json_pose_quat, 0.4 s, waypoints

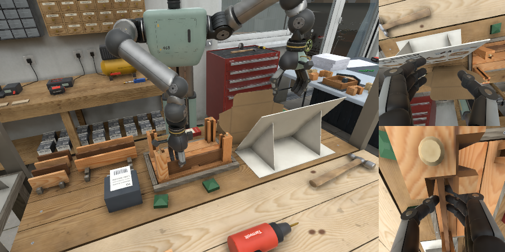R 597 -38 943, -6 0 -100, -97 -24 6, 10, tips 0 -13 145, 23 14 147, 0 14 147, -23 15 147. L 541 385 1190, 0 0 -100, 0 -100 0, 64, tips 0 42 145, 23 -40 147, 0 -40 147, -23 -40 147. Base. Camera 1257 -44 1498, -86 7 -51, 10 99 -4
{"right": {"position": [0.597, -0.038, 0.943], "rotation": [0.018, 0.786, -0.618, -0.023], "gripper": 0.010, "thumb": [0.000, -0.013, 0.145], "index": [0.023, 0.014, 0.147], "middle": [0.000, 0.014, 0.147], "ring": [-0.023, 0.015, 0.147]}, "left": {"position": [0.541, 0.385, 1.190], "rotation": [0.000, 1.000, 0.000, -0.001], "gripper": 0.064, "thumb": [0.000, 0.042, 0.145], "index": [0.023, -0.040, 0.147], "middle": [0.000, -0.040, 0.147], "ring": [-0.023, -0.040, 0.147]}, "base": [0.000, 0.000, 0.000]}

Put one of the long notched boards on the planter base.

{"right": {"position": [0.597, -0.038, 0.966], "gripper": 0.025, "thumb": [0.000, -0.022, 0.145], "index": [0.023, 0.020, 0.147], "middle": [0.000, 0.021, 0.147], "ring": [-0.023, 0.021, 0.147]}}
